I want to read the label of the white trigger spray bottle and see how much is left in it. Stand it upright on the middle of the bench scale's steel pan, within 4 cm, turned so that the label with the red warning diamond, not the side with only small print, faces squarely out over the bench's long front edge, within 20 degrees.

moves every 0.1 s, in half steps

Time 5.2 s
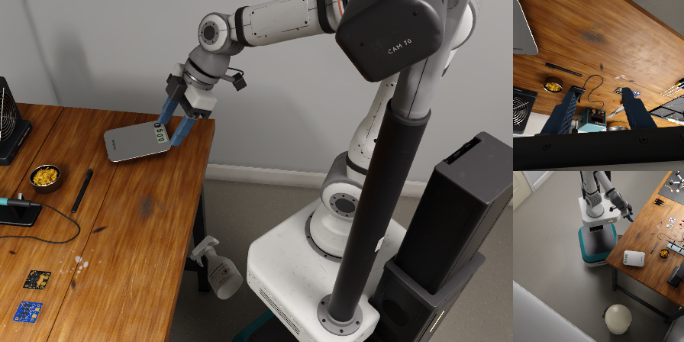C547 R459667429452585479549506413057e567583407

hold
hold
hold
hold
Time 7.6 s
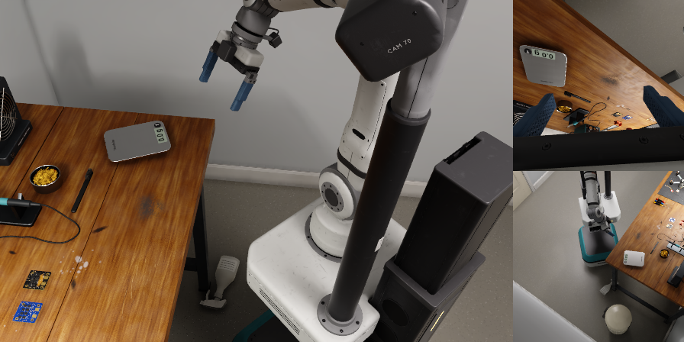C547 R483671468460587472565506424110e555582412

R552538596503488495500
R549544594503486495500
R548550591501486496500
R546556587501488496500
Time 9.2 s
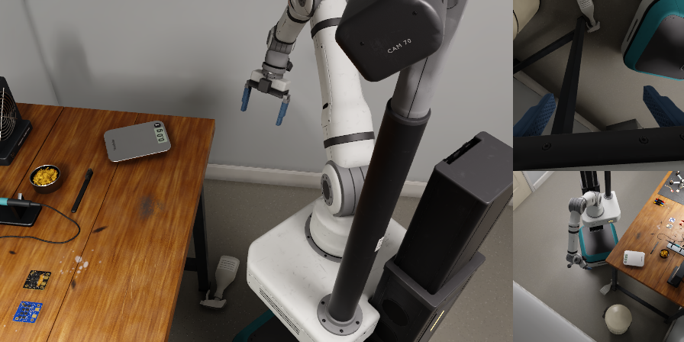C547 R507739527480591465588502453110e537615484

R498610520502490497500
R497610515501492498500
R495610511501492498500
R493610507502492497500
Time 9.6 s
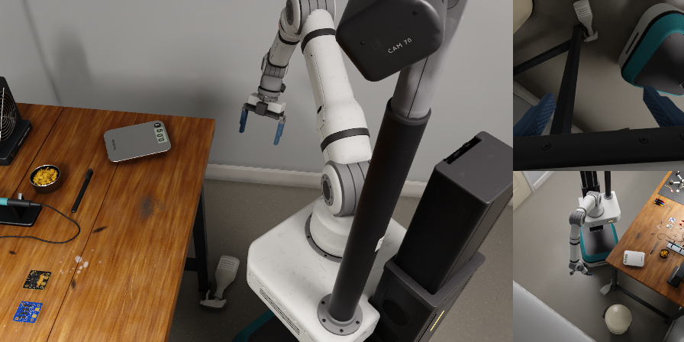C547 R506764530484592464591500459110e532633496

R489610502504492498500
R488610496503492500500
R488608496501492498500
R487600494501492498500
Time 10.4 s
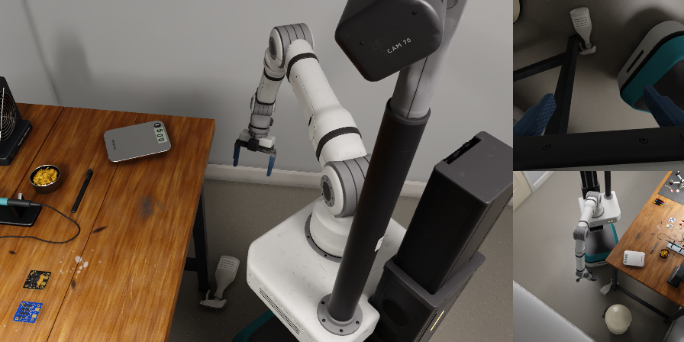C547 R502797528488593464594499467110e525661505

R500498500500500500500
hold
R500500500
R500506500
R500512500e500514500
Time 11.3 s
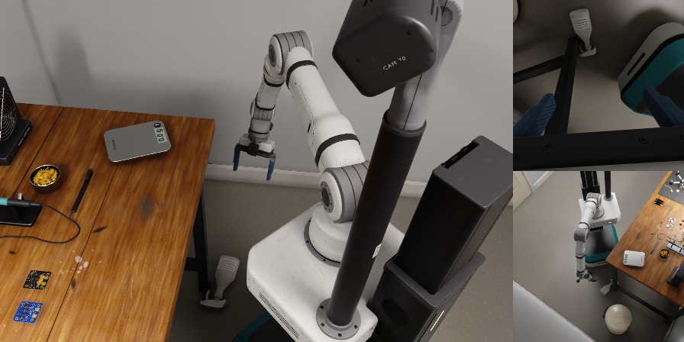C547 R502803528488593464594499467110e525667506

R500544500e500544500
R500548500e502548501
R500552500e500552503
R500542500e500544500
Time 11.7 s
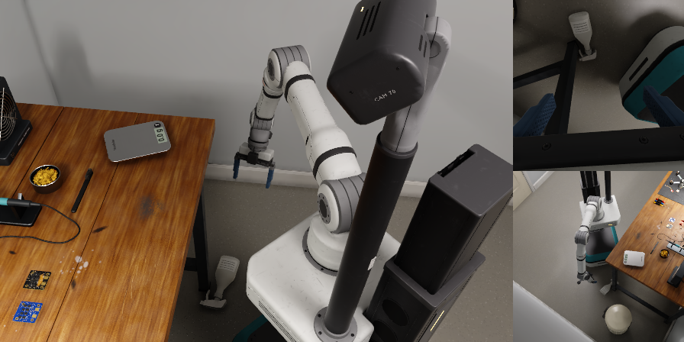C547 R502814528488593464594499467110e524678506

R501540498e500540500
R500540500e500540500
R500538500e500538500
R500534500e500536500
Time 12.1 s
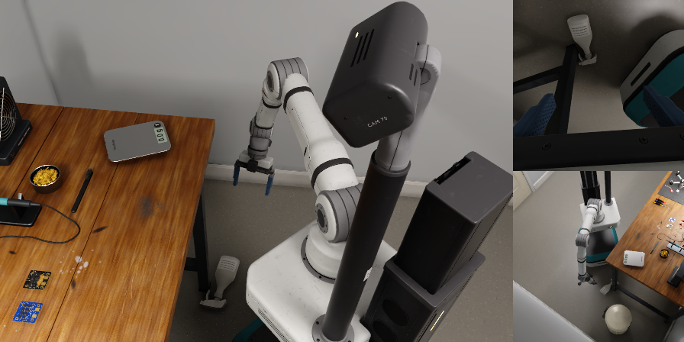C547 R502823528488593464594499467110e524687506

R500536500e500538500
R500538500e500540500
R500542500e500542500
R501540498e500540500
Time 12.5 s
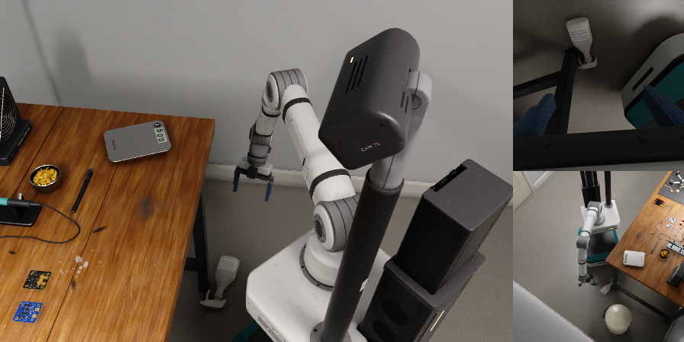C547 R502831528488593464594499467110e524695506

R500538500e500540500
R500540500e500542500
R500542500e500542500
R500540500e500540500
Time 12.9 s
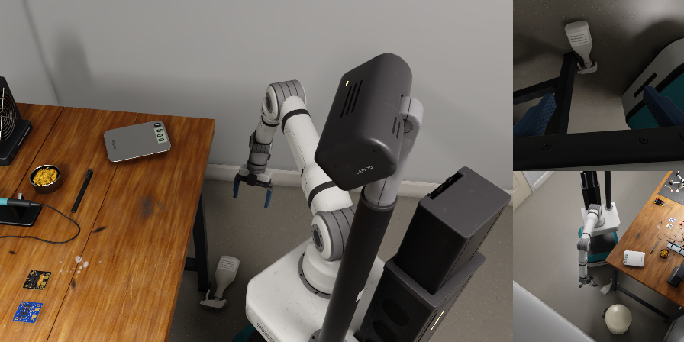C547 R502840528488593464594499467110e524704506

R500538500e500540500
R500542500e500544500
R500546500e500546500
R500546500e500546500
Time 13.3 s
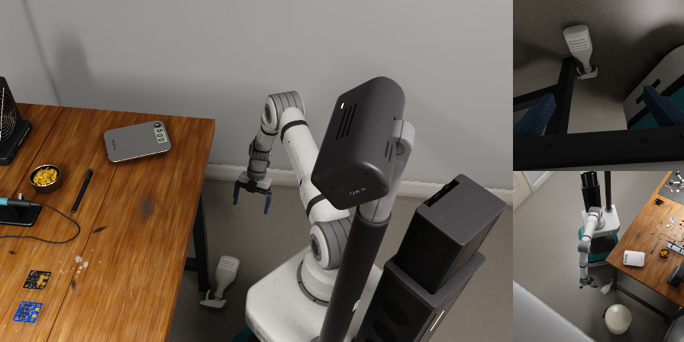C547 R502849528488593464594499467110e524714506

R501542498e500542500
R501542498e500542500
R500540500e500542500
R500546500e500546500
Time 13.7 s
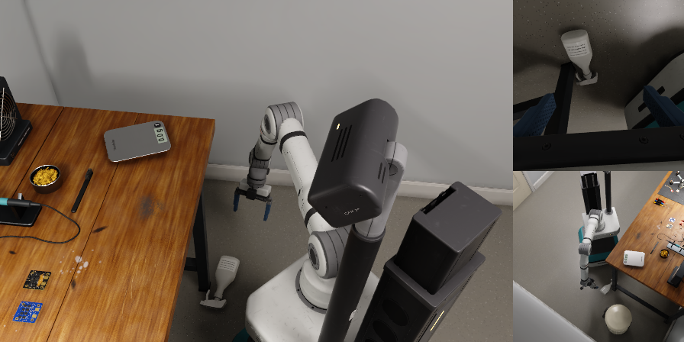C547 R502859528488593464594499467110e524723506

R500546500e500546500
R500544500e500544500
R500540500e500542500
R500542500e500544500
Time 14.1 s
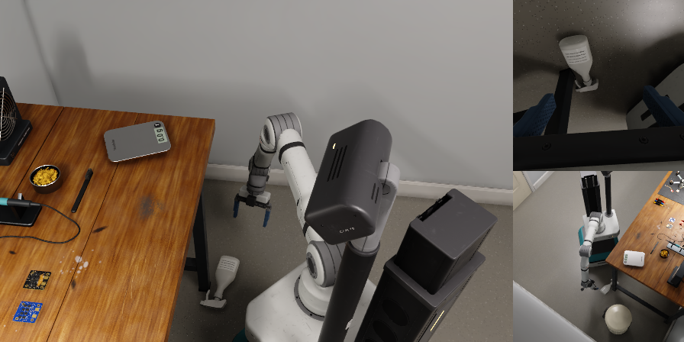C547 R502868528488593464594499467110e524733506

R500544500e500544500
R500542500e500544500
R500544500e500544500
R500544500e500544500
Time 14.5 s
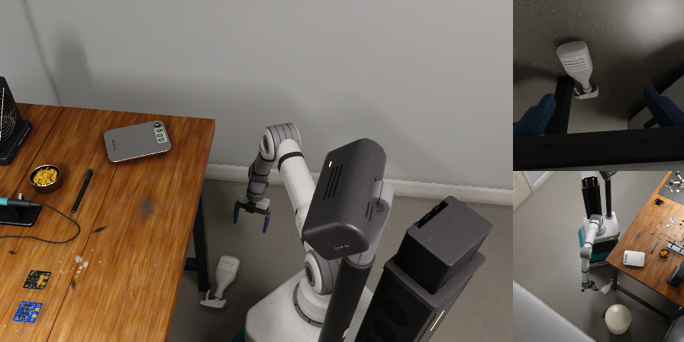C547 R502878528488593464594499467110e524742506

R500542500e500542500
R500540500e500542500
R500538500e500540500
R500534500e501534498
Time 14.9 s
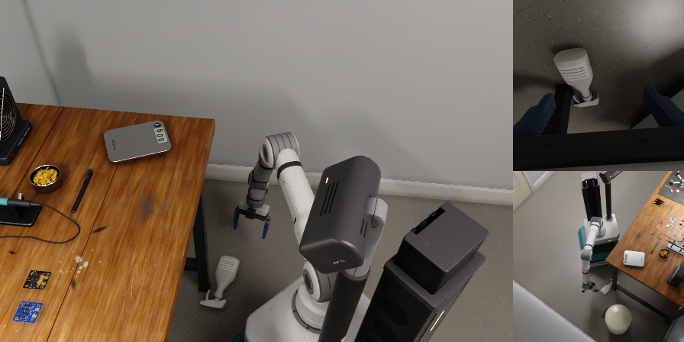C547 R502887528488593464594499467110e524751506

R500526500e501528498
R500520500e501522498
R500512500
hold
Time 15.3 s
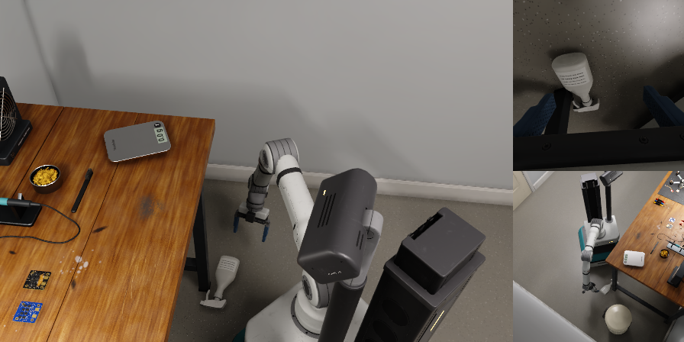C547 R502891528488593464594499467110e525756505

hold
hold
hold
R479520488500498500500
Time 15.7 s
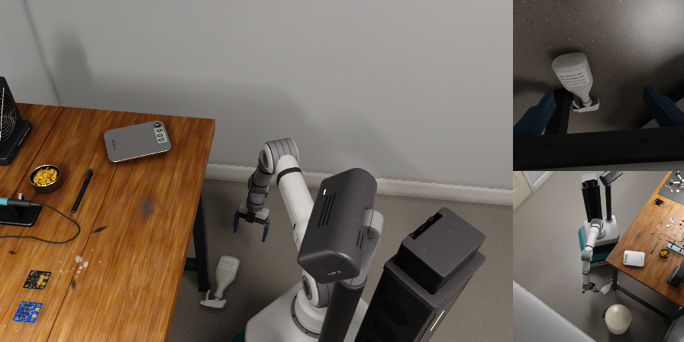C547 R502892528488593464594499467110e525756505

R457540474502494501500
R442554464503492500500
R437554465503494500500
R436558462502492501500
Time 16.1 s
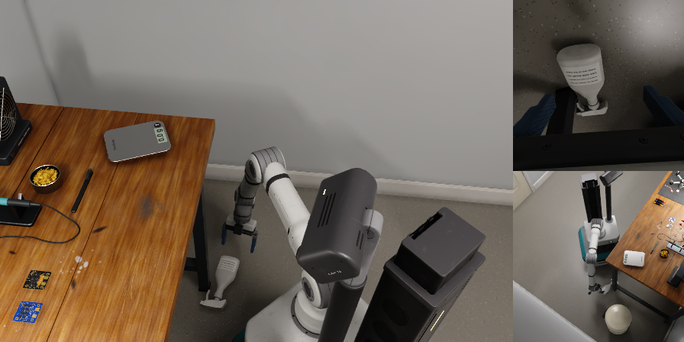C547 R489903520490593465596499472110e515764503

R441558463502492501500
R454556468503492500500
R469548475503494500500
R483530486502496501500
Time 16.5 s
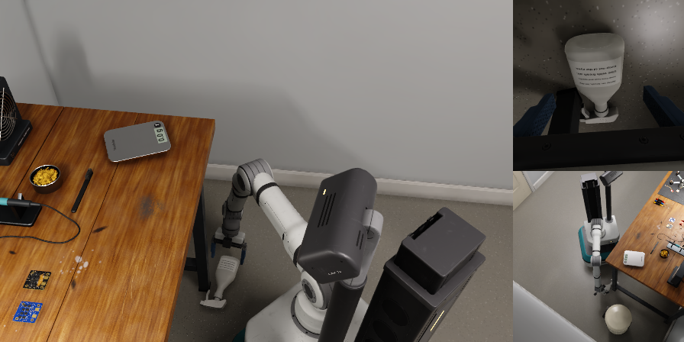C547 R480914513492594466597499477110e506774500

hold
R500500500
hold
R501504498
R499526492500502500500
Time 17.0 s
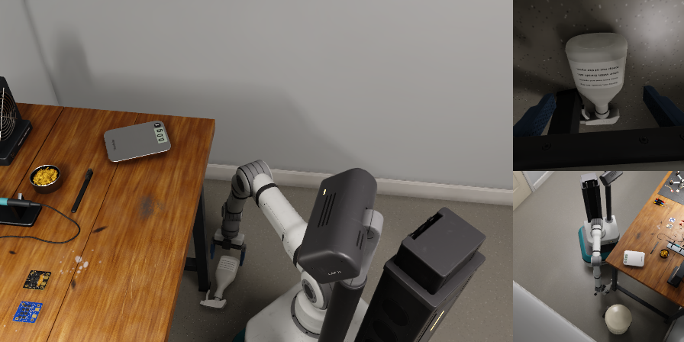C547 R480915513492594466597500478110e505775500

R497552483
R496564478500502500500
R496562478
R496552482
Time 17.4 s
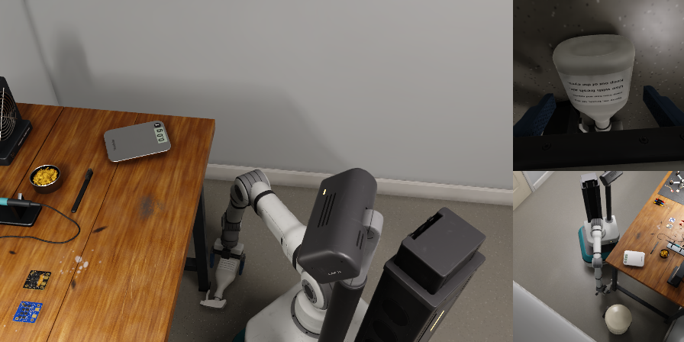C547 R480927509492594466597500476110e504786498

R498538486
R497520493
hold
hold
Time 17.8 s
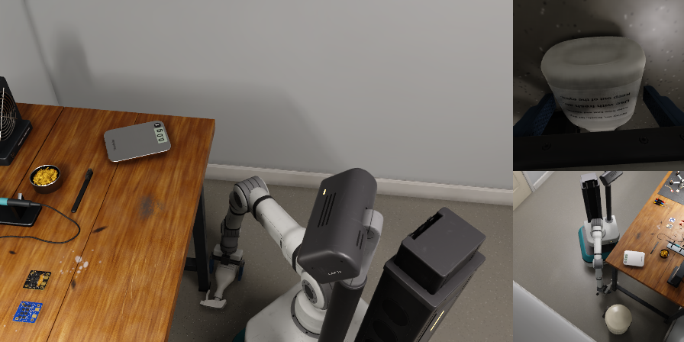C547 R479933507492594466597500476110e503791497

R501498498500500500461
hold
R500500500
hold
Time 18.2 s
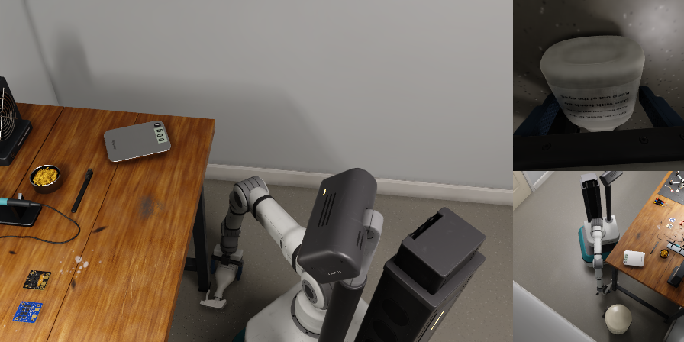C547 R479933507492594466597500476095e503791497

hold
hold
hold
hold
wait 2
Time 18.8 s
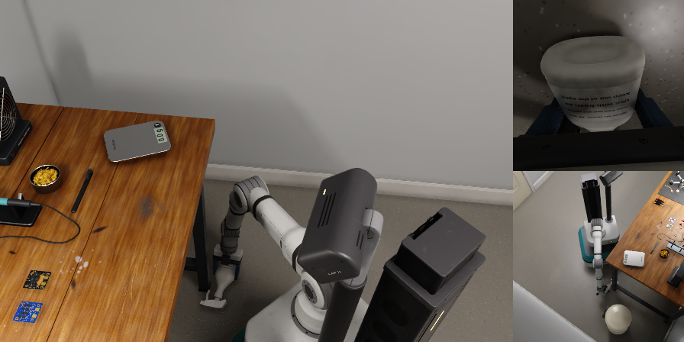C547 R479933507492594466597500476080e503791497

R517498497
R538494495
R556492501
R568488512
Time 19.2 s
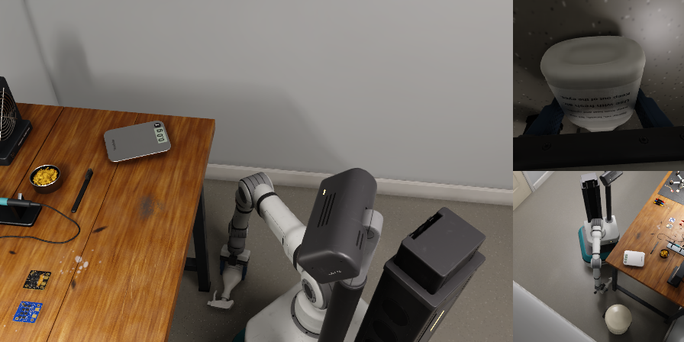C547 R488932507491594466597500476080e507789500

R575488526500502500500
R575488539500504500500
R569490552501514498500
R559492559501524498500
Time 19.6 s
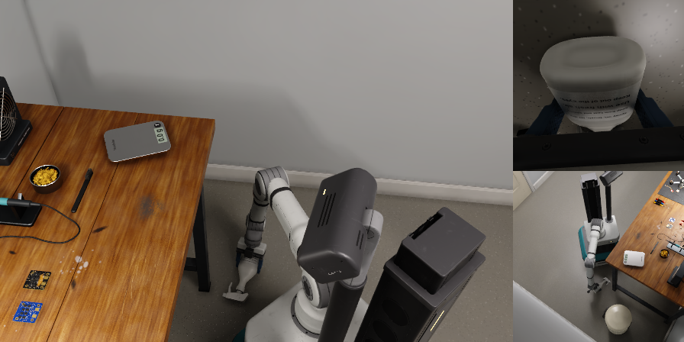C547 R503930516489594467595500469080e520787506

R549496562500532500500
R541498559500534500500
R538500561500536500500
R535500564500536500500
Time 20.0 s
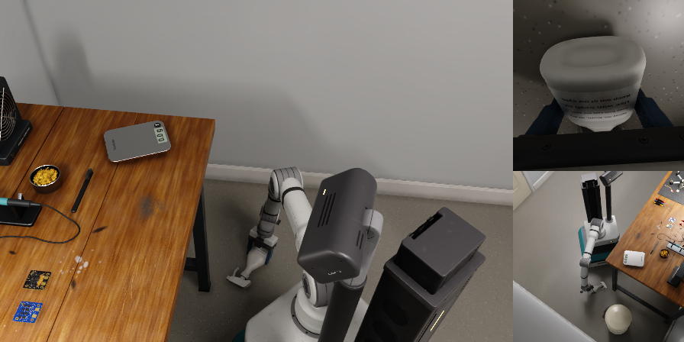C547 R512931530481594471584500445080e532790509

R533500568500536500500
R530500568500536500500
R530502568500536500500
R526504567503532500500
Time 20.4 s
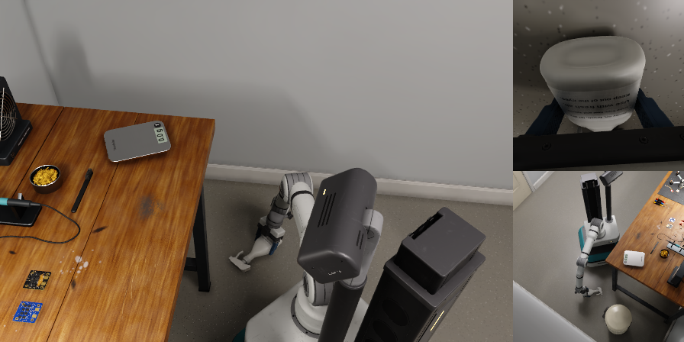C547 R518932545474594477566500425080e541796510

R521504559503524500500
R518504547500514500524
R510502527500506500500
hold
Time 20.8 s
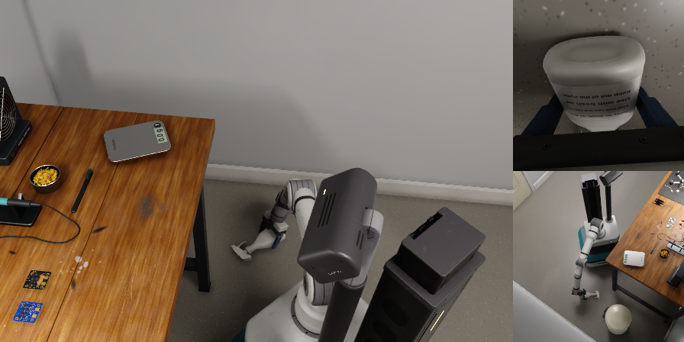C547 R521932553472594480559500419090e545803509

R500500500
hold
hold
R501500498501500498500
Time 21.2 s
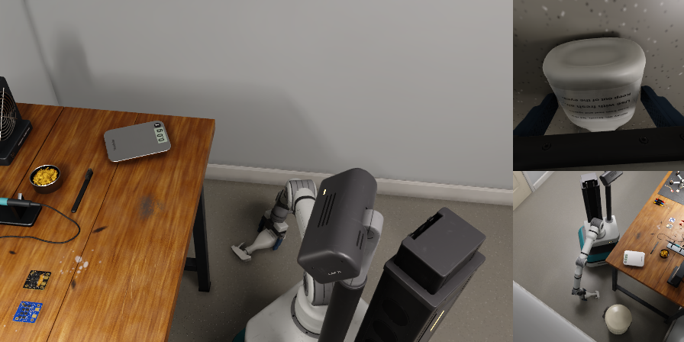C547 R521933553472594480559500419104e545803509

R500498500507500490500
R499494502514500480500
R499492502517500476500
R502494501516500474500
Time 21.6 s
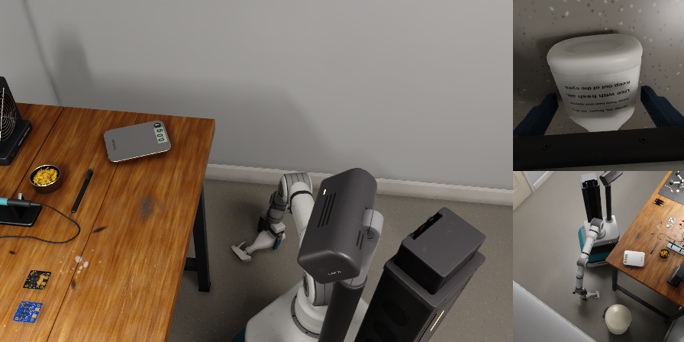C547 R521932553485598490559500419104e540796510

R502496501516500474500
R502496501517500476500
R500496500517500476500
R500496500517500476500
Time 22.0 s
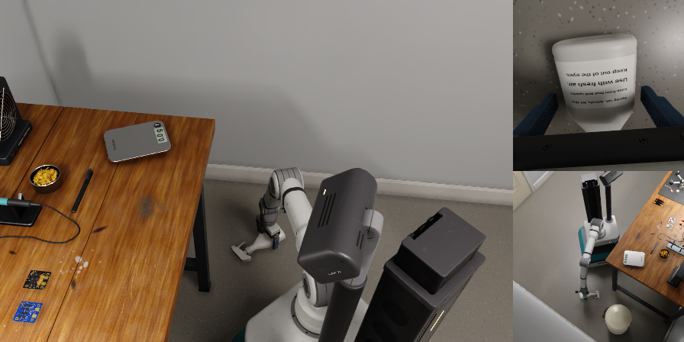C547 R522931553504600503559500419104e532791509

R500498500517500476500
R500498500517500476500
R502500501516500474500
R502500501517500476500
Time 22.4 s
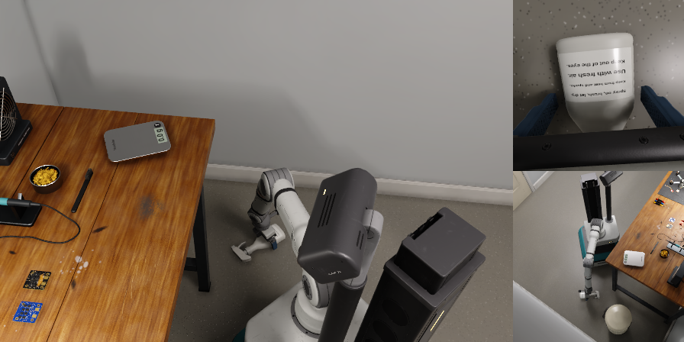C547 R522931553522596516559500419104e524790507

R502502501517500476500
R502502501517500476500
R500504503517500476500
R502504501517500476500
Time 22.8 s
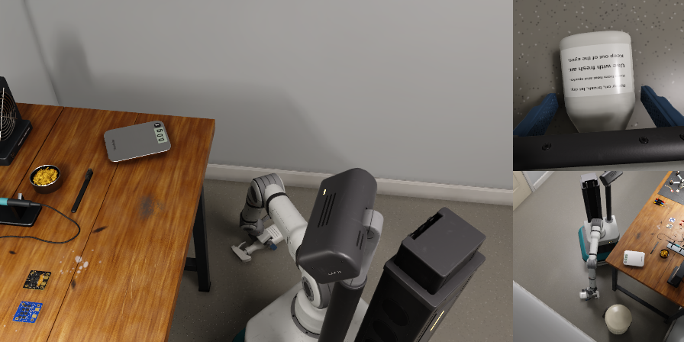C547 R522932554538588528559500419104e517794504

R502504501517500476500
R500504500517500476500
R499502502510500485500
R500500500503500495500
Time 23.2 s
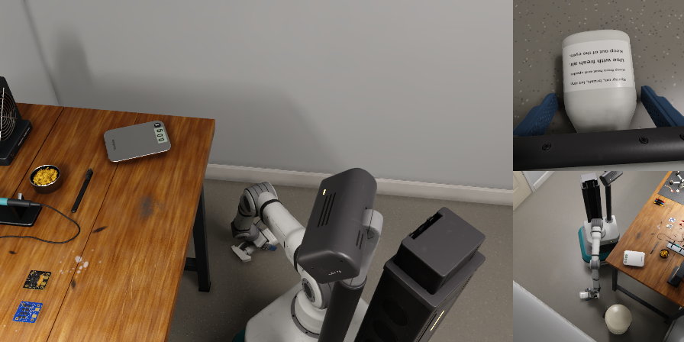C547 R522932554549579536559500419104e511800500

hold
R500500500
R500500500500500500467
hold
hold
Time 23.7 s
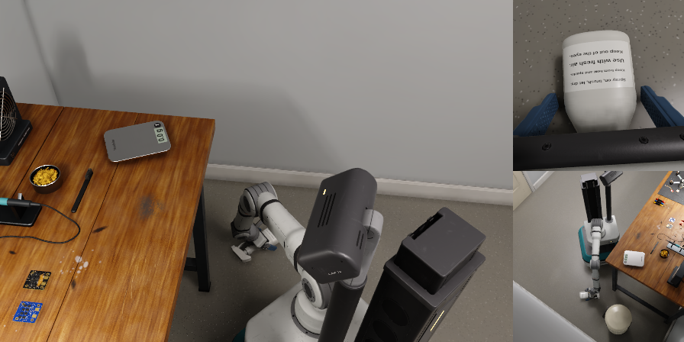C547 R522932554549579537559500419099e511800500

hold
hold
hold
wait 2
R500498500
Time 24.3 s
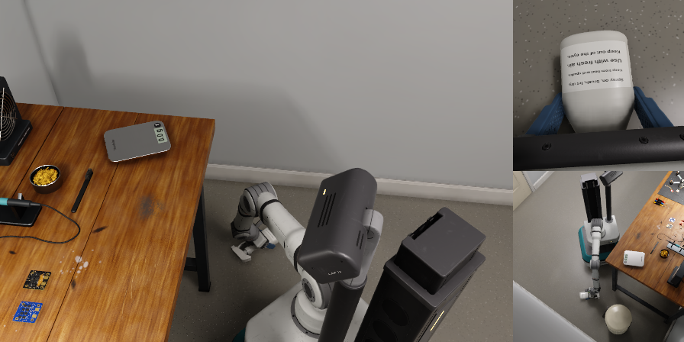C547 R522932554549579537559500419079e511800500

R500492500
R500484500e500486500
R499476502e500478500
R499470502e500472500
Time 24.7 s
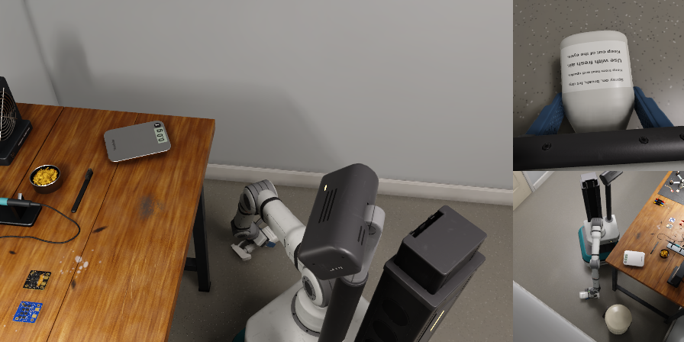C547 R522929554549579536559500419079e511797500

R498462499e500464500
R499452502e498454499
R500450500e500452500
R500448500e499448502
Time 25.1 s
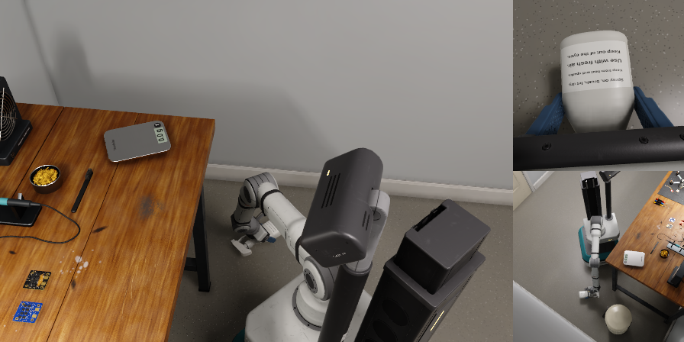C547 R522920554549579537559500419079e511789500

R497442500e498442503
R498448499e499448502
R500452500e499452502
R500462500e500462500
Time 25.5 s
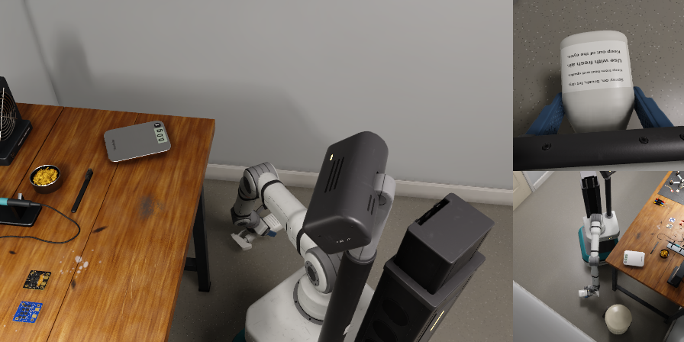C547 R522909554549579537559500420079e511778500

R500460500e500462500
R500456500e498458499
R500454500e500456500
R498454499e498454499
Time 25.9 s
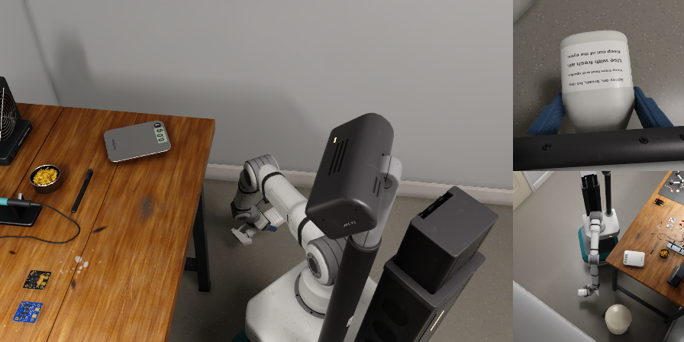C547 R522901554549579536559500419079e511769500

R498452499e498454499
R499450502e499452502
R500458500e500458500
R500456500e500458500
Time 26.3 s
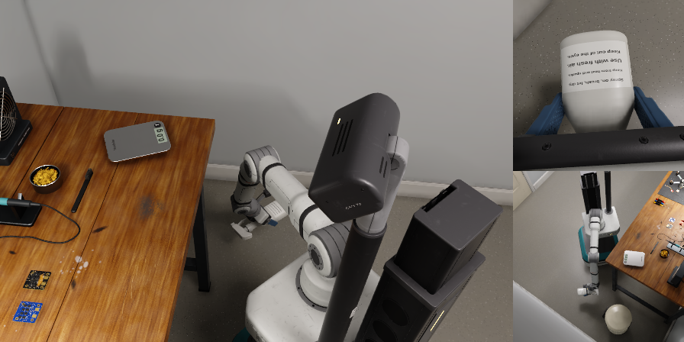C547 R522891554549579536559500419079e511760500

R498452499e498454499
R497448500e499450502
R500456500e500458500
R500456500e500458500
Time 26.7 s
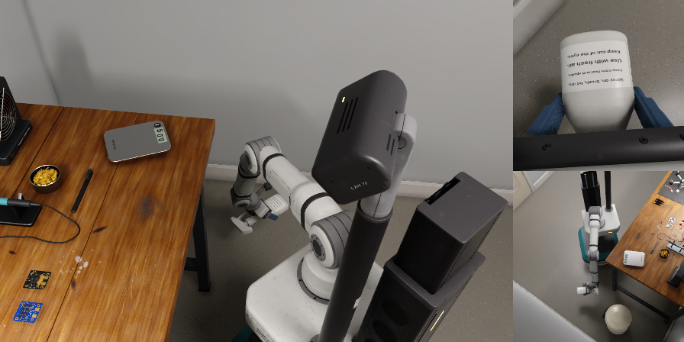C547 R522882554549579536559500419079e511750500

R501454498e500454500
R498450499e499450502
R500456500e500458500
R500456500e500458500
